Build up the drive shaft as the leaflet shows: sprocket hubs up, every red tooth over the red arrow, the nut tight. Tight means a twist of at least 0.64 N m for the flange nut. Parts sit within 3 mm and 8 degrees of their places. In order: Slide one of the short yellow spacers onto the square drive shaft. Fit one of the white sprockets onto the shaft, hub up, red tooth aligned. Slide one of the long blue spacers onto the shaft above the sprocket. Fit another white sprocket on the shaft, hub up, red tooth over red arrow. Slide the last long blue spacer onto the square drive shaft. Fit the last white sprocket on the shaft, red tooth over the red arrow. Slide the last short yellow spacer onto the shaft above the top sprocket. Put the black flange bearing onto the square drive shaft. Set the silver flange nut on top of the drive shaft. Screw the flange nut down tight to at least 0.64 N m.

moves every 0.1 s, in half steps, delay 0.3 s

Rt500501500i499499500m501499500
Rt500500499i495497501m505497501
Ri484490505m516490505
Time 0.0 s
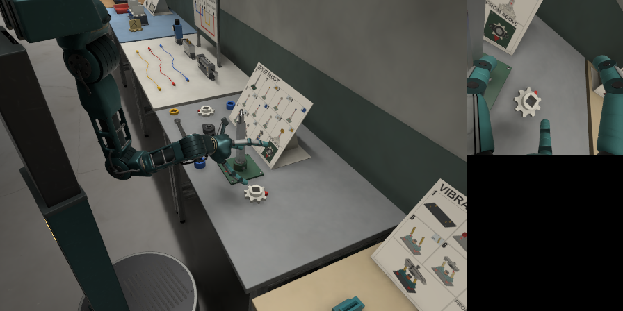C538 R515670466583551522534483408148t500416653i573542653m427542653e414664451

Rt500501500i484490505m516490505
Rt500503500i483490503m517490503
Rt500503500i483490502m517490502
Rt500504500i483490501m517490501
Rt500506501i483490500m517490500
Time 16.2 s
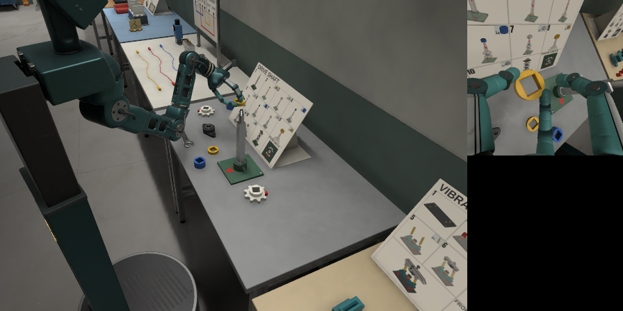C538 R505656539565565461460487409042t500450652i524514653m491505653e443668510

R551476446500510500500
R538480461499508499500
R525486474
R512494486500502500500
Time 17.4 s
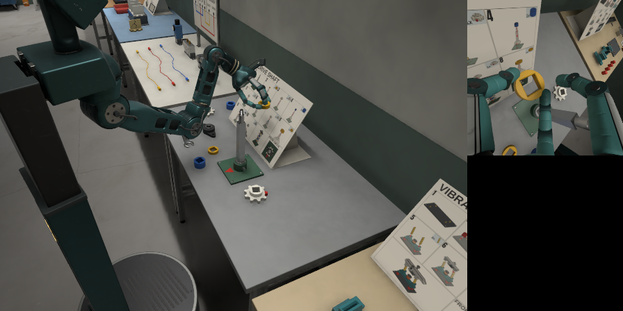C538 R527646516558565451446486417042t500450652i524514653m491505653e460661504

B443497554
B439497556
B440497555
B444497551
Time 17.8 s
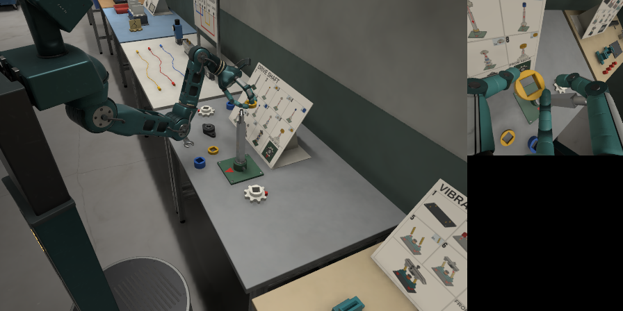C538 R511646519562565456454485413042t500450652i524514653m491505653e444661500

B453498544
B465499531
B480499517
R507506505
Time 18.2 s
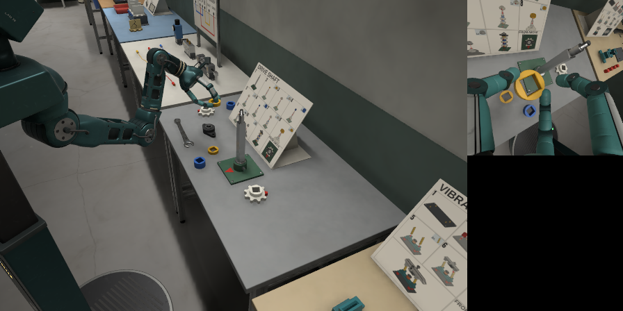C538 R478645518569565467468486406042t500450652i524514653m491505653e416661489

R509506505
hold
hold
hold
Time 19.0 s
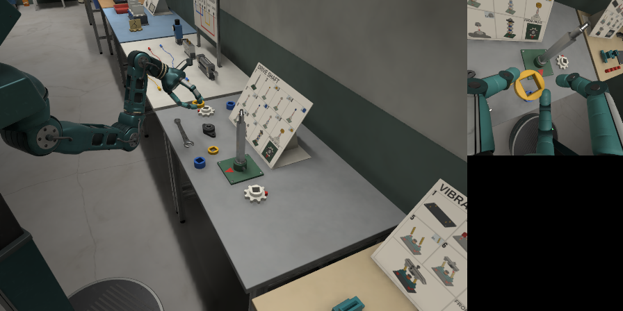C538 R467646516570565471474486404042t500450652i524514653m491505653e406661483

R570460457500510500500
R579456451498510501500
R582456449498510501500
R581456448500510500500
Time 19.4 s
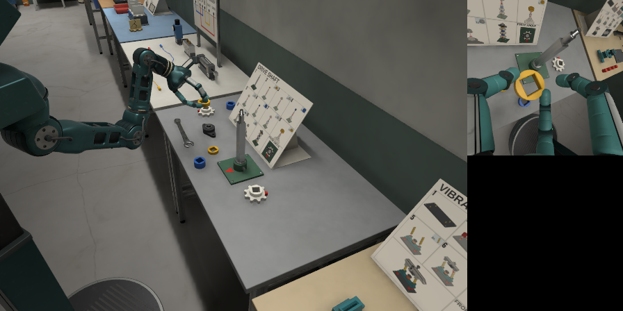C538 R472643513569565469471486405042t500450652i524514653m491505653e412658483

R580458446499512498500
R579464447499512498500
R567486454500510500500
R552508464500510500500
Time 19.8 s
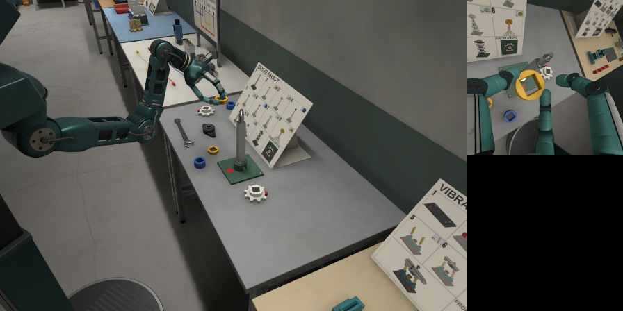C538 R491633501566565463464485408042t500450652i524514653m491505653e425649480

R528522480
R508524494
hold
R498504501
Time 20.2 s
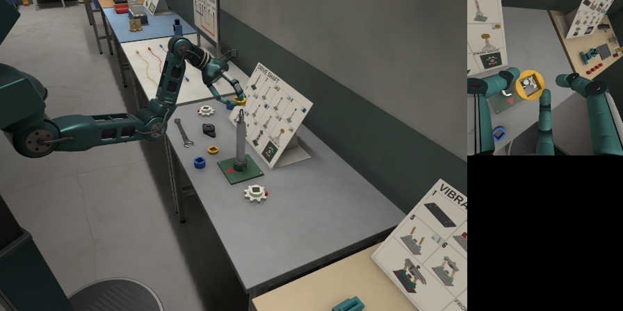C538 R505629491563565457456484412042t500450652i524514653m491505653e434643475

R500500500
hold
R500502500
R498508501
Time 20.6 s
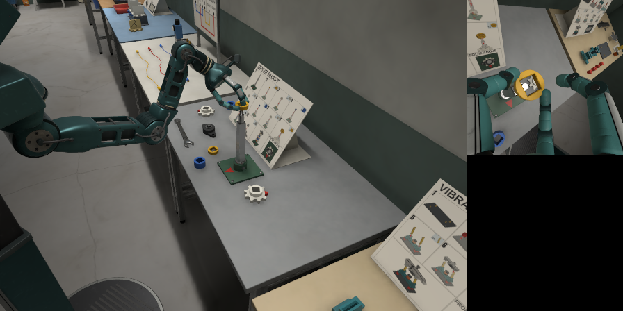C538 R506633491563565457455484412042t500450652i524514653m491505653e434646474

R498514501502500499500
R498520501504500498500
R500526500504500500500
R501528502504502500500
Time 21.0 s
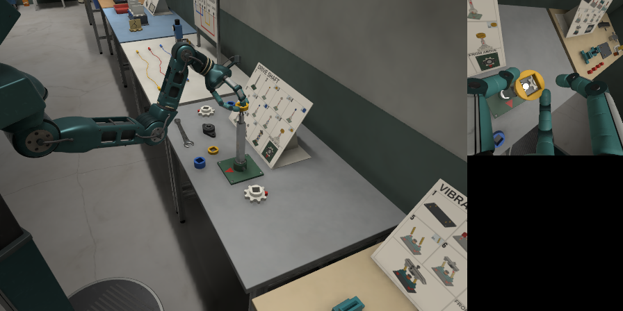C538 R506634491563565457455484412042t500450652i524514653m491505653e434646473

R501532502
R498532501
R500532500
R500528500
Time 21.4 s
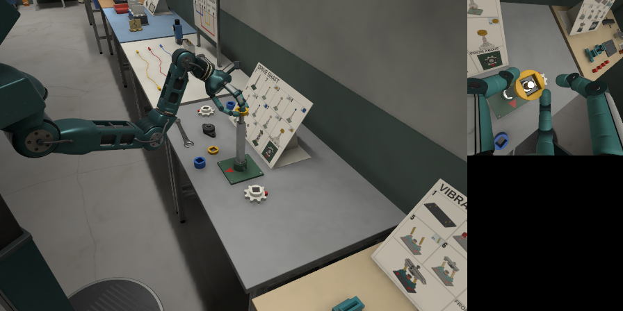C538 R506639491562566458454487412042t500450652i524514653m491505653e432650472

R500524500
R500520500
R500518500
R499520498
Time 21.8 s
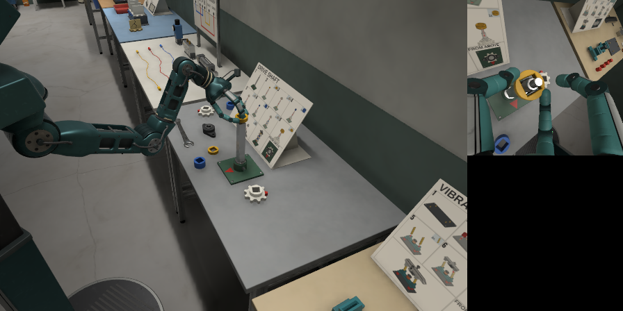C538 R506645491562566458454487412042t500450652i524514653m491505653e431655470

R500522500
R500532500
R500546500
R500560500
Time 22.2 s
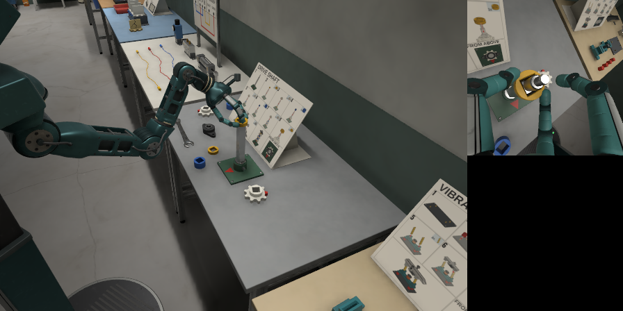C538 R506650491562566458454487412042t500450652i524514653m491505653e429658469

R500570500
R500576500
R498576501
R497574499
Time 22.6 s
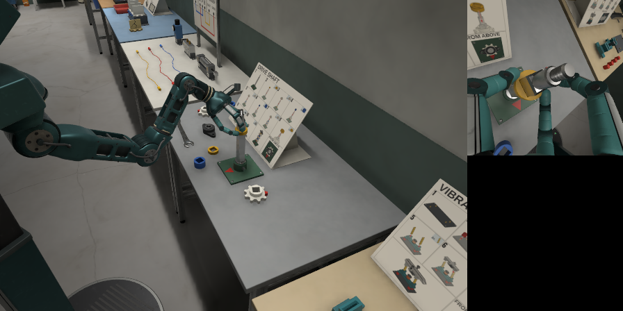C538 R506658491562566458454487412042t500450652i524514653m491505653e427663467

R499574498
R500570500
R500562500
R500546500
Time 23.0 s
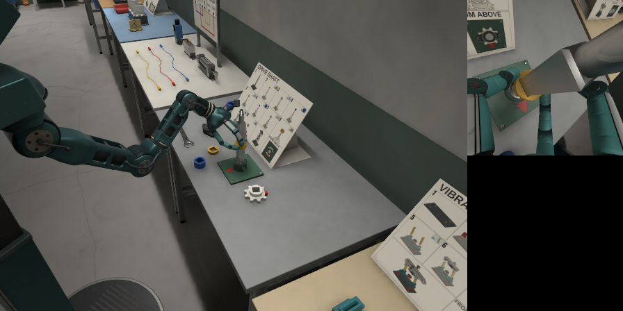C538 R506676491563566458454487412042t500450652i524514653m491505653e422671462

R500534500502498499500
R500522500
R500516500
hold
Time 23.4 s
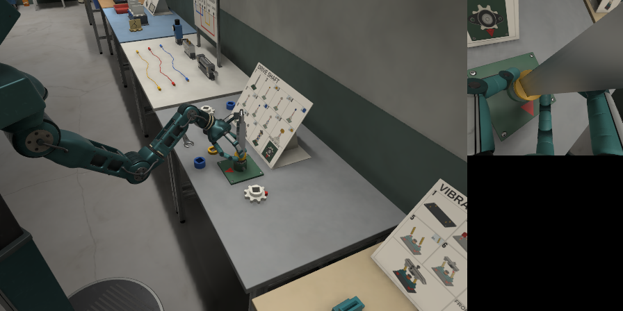C538 R506688491563566458454487412042t500450652i524514653m491505653e419676459

hold
hold
Rt500482499m503498498
Rt500477498m505497498
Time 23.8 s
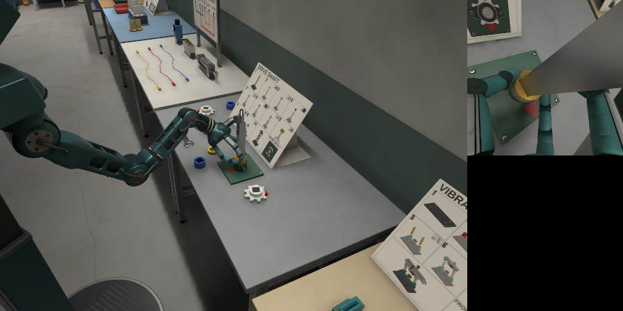C538 R506691491563566459455488412042t500450652i524514653m491505653e417678458

R500500500t500477497m506497497
Rt500487499m506496497
Rt500498501m506496497
Rt500504502m506496497
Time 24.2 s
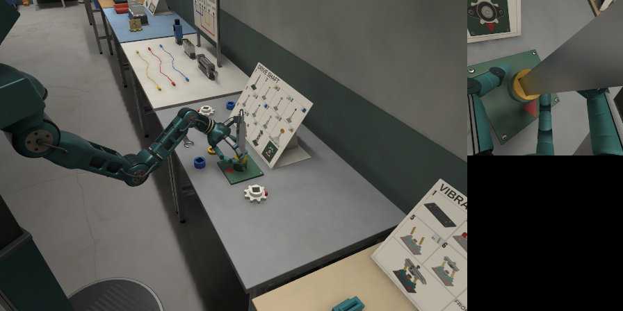C538 R506691491563566459455488412051t500436652i524514653m492505653e417678458

hold
Rt500504501
Rm505497497
Rt500501500m504498497
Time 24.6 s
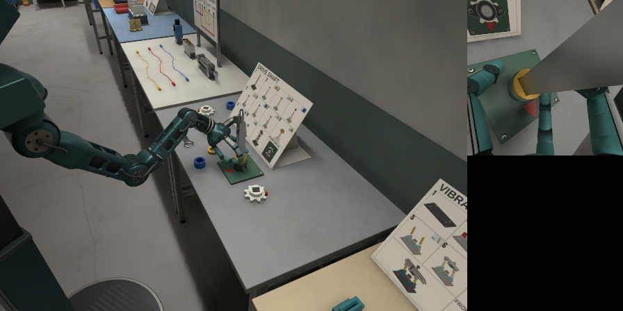C538 R506691491563566459455488412055t500427652i524514653m493504652e417678458

hold
Rm503498497
R501498502
R495492503m502499498
R486484502m502499499
R466474516m502499501
R449470529m500500502
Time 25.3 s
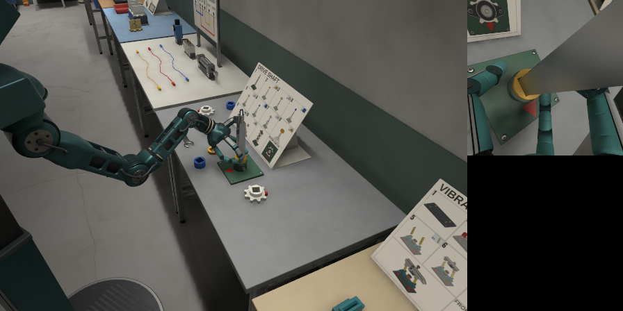C538 R506691491563566459455488412054t500430652i524514653m493504652e417678458

R446472531498492501500m499501501
R456478519499482503500
R473486500500472504500m499501500
R489490481501466506500
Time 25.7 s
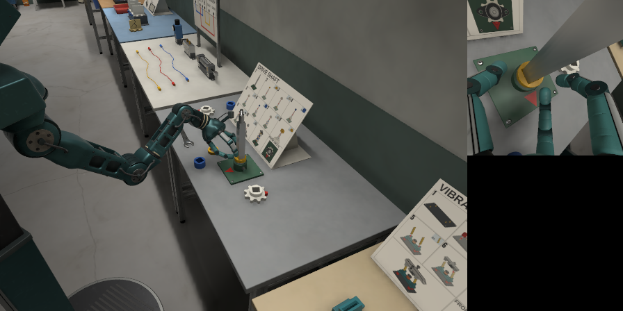C538 R501687493563566459455488411053t500430652i524514653m495503652e415678460

R500494467501462506500
R505498460501462506500
R511502453500462504500
R515504448502462504500
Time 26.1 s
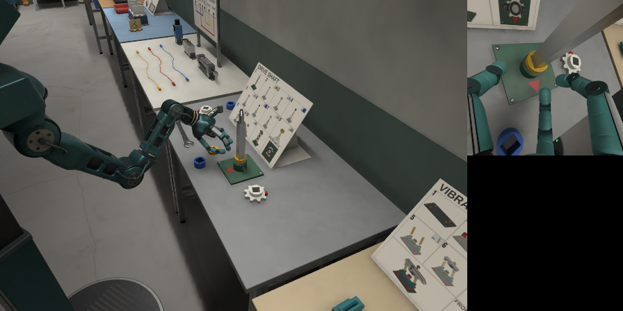C538 R493683495568568471473487405054t500430652i524514653m493504652e412681457

R519506447502462504500
R524506448502462504500
R529506450501462502500
R535506452500462500500
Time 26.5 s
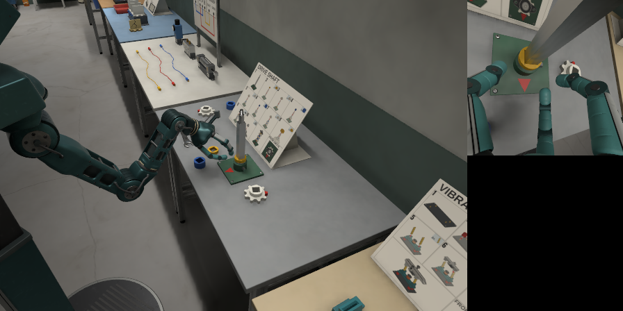C538 R495683486571570491501487401054t500430652i524514653m493504652e414685446

R541506456502462499500
R549508459502462499500
R554508461502462499500
R557506461504460498500
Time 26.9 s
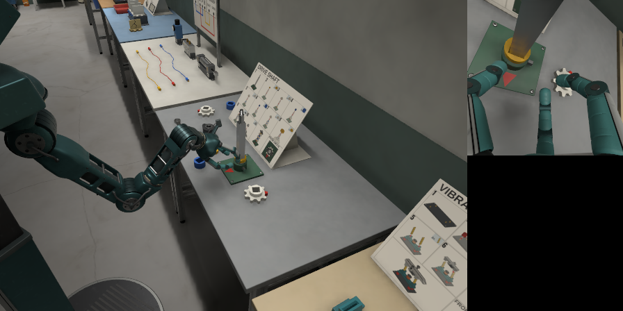C538 R501684476570570512528488405054t500430652i524514653m493504652e419685435

R559504461507462497500
R558502459506462495500
R555500458508462494500
R551498458508464494500
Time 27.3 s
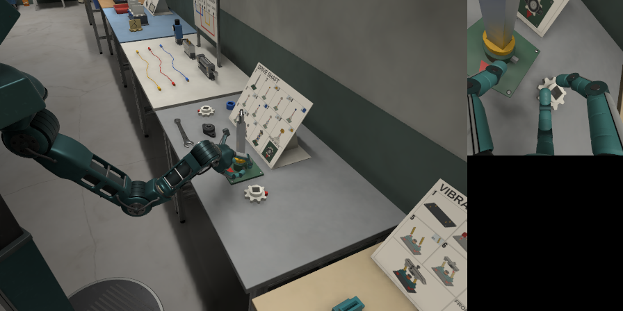C538 R511686468564569532554489416054t500430652i524514653m493504652e429680427

R544498461509468496500
R534498468507472497500
R520498477505480496500
R511498486503488496500
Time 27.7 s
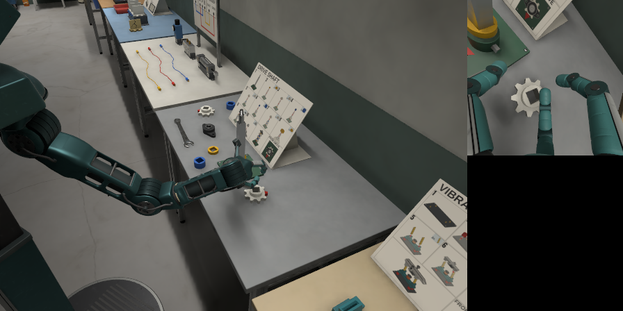C538 R523686460555564553574491433054t500430652i524514653m493504652e442668418

R504500494
R502500499500498500500
R498502501
hold
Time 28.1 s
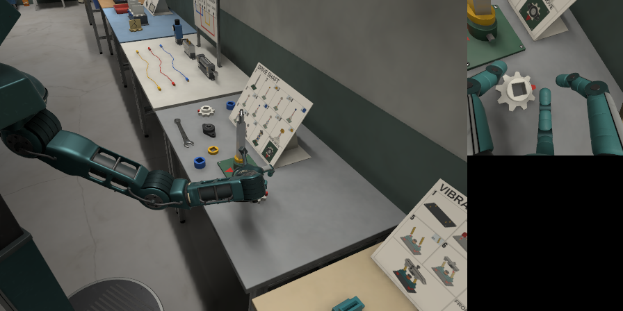C538 R528685455548560564583492445054t500430652i524514653m493504652e449657414

hold
R500510500
R501520502
R501536502
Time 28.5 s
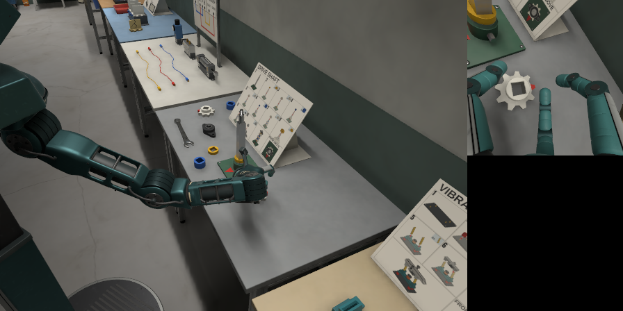C538 R528685455547560564584492446054t500430652i524514653m493504652e450656413

R499548503
R498552501
R500546500
R500534500
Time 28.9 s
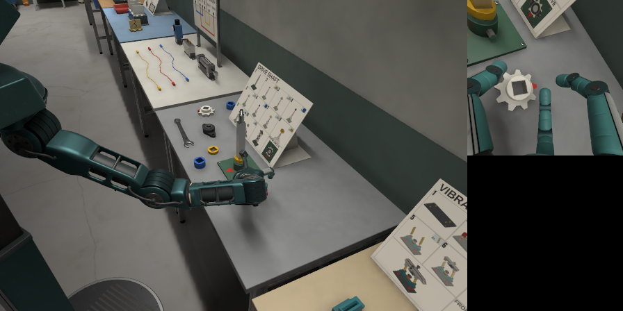C538 R528688455547560564584492446054t500430652i524514653m493504652e450656413

R500522500
R500512500
hold
hold
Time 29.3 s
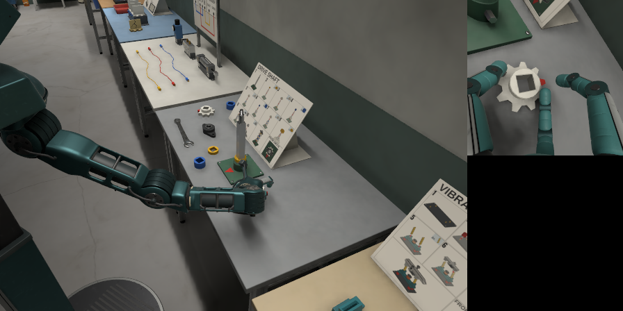C538 R528699455547560565584492446054t500430652i524514653m493504652e450656413

hold
Rt500516500
hold
hold
Rt500507500
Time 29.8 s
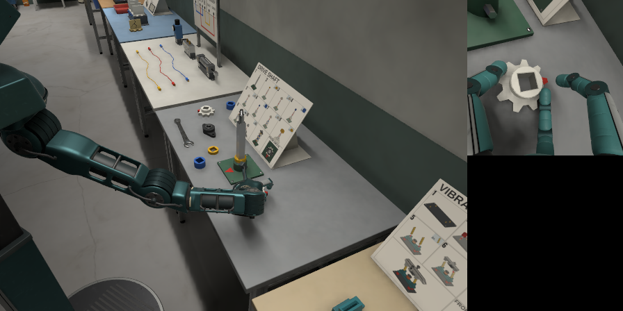C538 R528700455547560564584492446054t500430652i524514653m493504652e450656413

Rt500508500
Rt500510500
Rt500510499
Rt500511499m502499500
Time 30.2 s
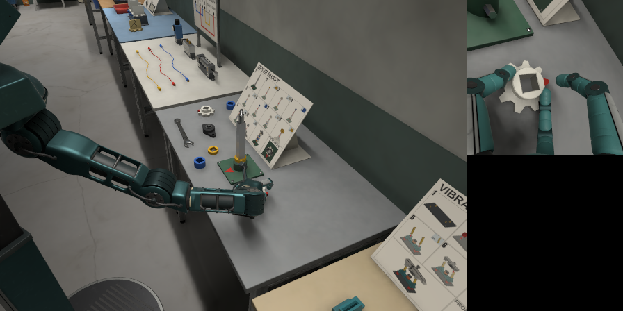C538 R528700455547560564584492446045t500444652i524514653m493504652e450656414

Rm503498499
Rm505497498
hold
hold
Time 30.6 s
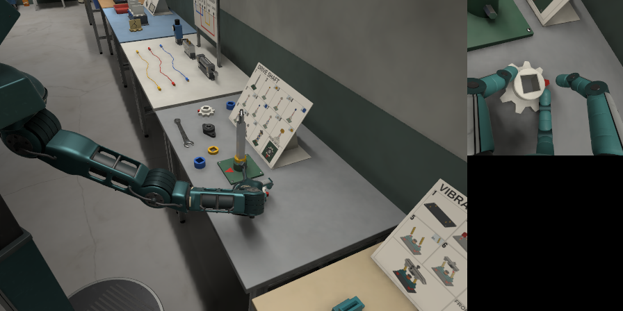C538 R528700455547560564584492446044t500446653i524514653m491505653e450656414

R500490500
R500476500
R500458500500502500500
R500448496500506500500
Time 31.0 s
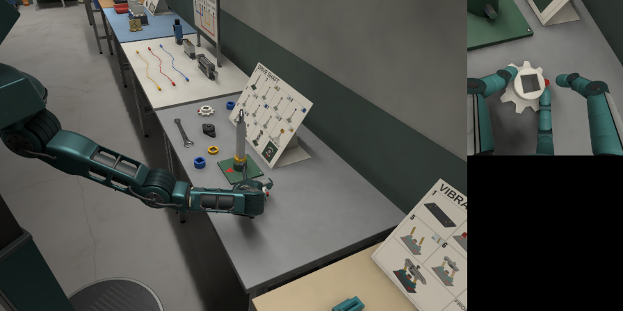C538 R528700455547560564584492446044t500446653i524514653m492505653e450656414

R497454484500516500500
R494466470500528500500
R487480451500534500500
R483484437501536497500
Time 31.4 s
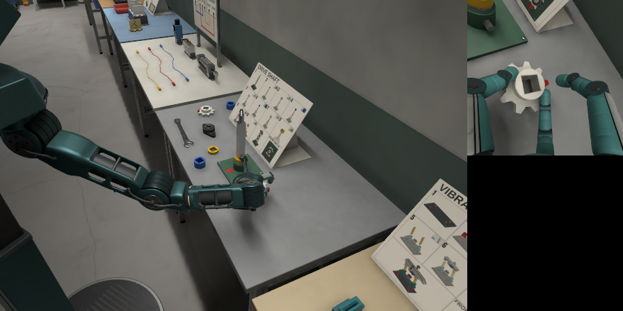C538 R528691454549560562582492443045t500447652i524514653m490506654e449658414

R478488426501538497500
R475490421499538498500
R473492417497538499500
R471492416499538498500
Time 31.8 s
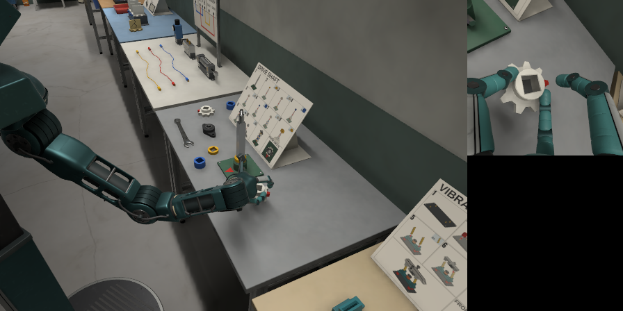C538 R526688445562561550568491427045t500447652i524514653m490506654e440670411

R468492415499538498500
R466492416499538498500
R466492416500536500500
R464492415498536501500
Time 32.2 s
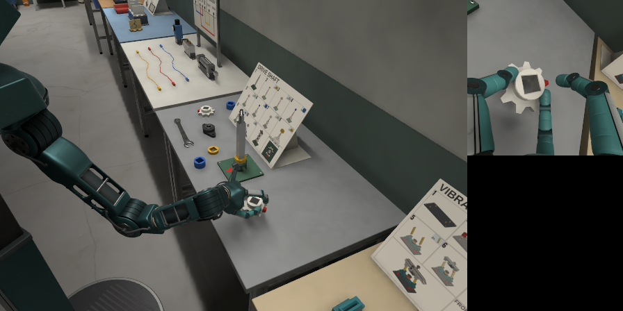C538 R521686427574560531545490411045t500447652i524514653m490506654e429679407

R462492416497538499500
R461492419497538499500
R459492420500538500500
R458492418500538500500
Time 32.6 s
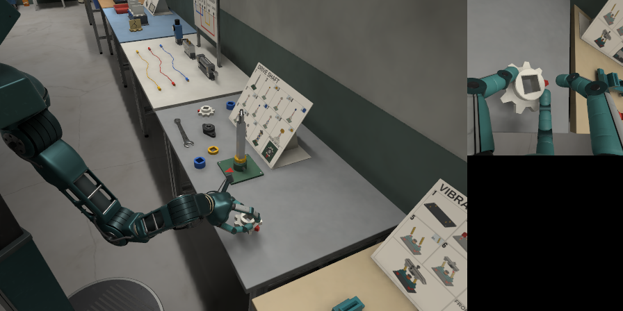C538 R514684409579560510520489403045t500447652i524514653m490506654e420685404

R456492419498538501500
R456492419498538501500
R455490420498538501500
R453492421498538501500
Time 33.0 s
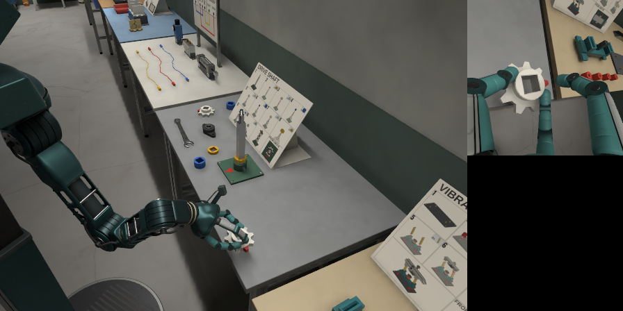C538 R504682388578560484489489401045t500447652i524514653m490506654e413689402

R453490421497538499500
R453490421497538499500
R452490423498538501500
R454490427500536500500
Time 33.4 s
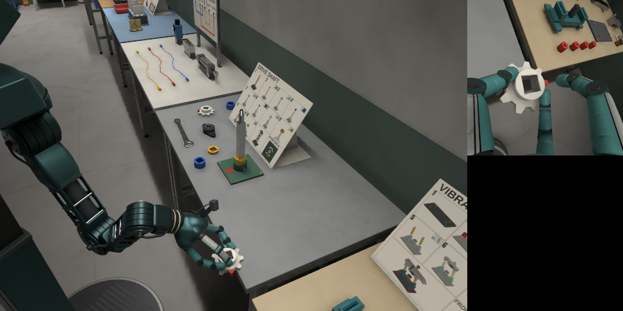C538 R496681373572560466466488407045t500447652i524514653m490506654e408691400

R457492434500532500500
R462492445498528501500
R474494459498522501500
R483494473500514500500
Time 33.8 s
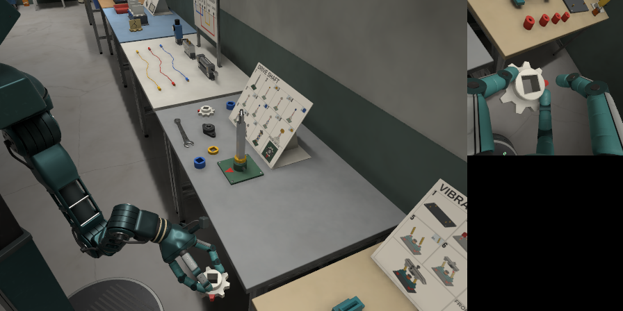C538 R485679356560560447442487419045t500447652i524514653m490506654e405691398

R491498486500508500500
hold
hold
hold
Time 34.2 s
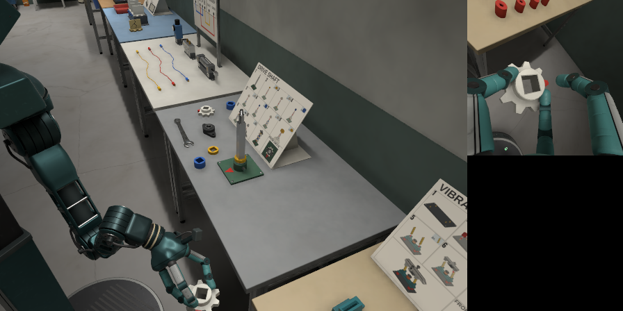C538 R479678347551560438430487429045t500447652i524514653m490506654e404691397

B500500502
B500500509
B500500519
B500500530
B500500540
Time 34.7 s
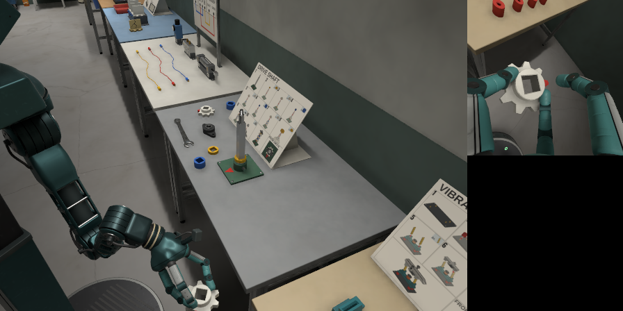C538 R479678346550560437429486430045t500447652i524514653m490506654e404691397

R499498503 B500500549
B500500557
B500500564
R501500502500498500500 B500500570
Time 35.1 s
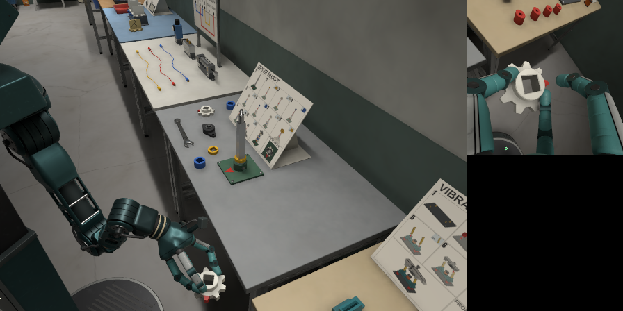C538 R483678355555560442435486425045t500447652i524514653m490506654e404691400

B500500575
B500500579
B500500582
B500500584
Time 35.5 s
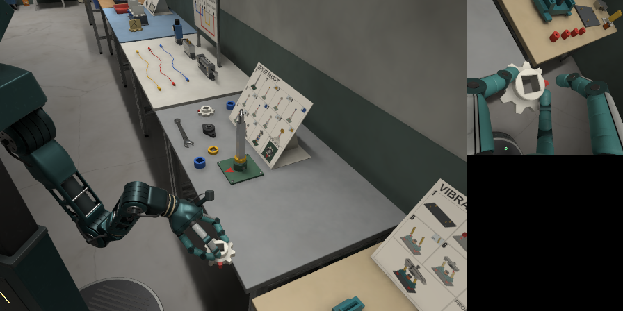C538 R489678378565560453450486414045t500447652i524514653m490506654e404691407

B500500584
B500500582
B500500579
B500500576
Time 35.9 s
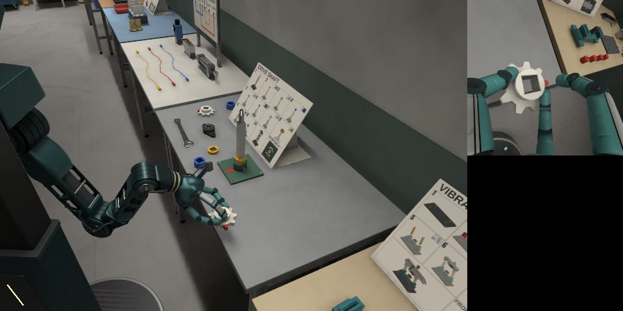C538 R491678411575560472475486404045t500447652i524514653m490506654e402691416

B500500571
B500500564
B500500557
B500500549
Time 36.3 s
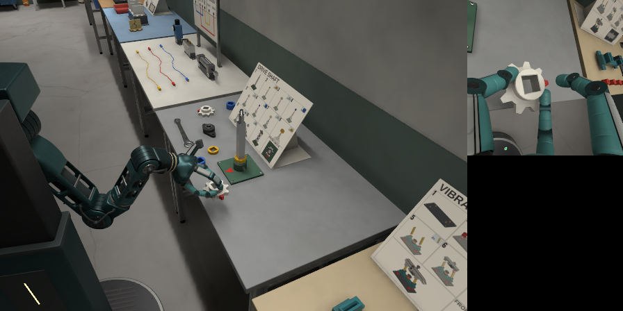C538 R486678440580560490497486401045t500447652i524514653m490506654e398691424

B500500540
B500500530
R501500498 B500500520
B500500510
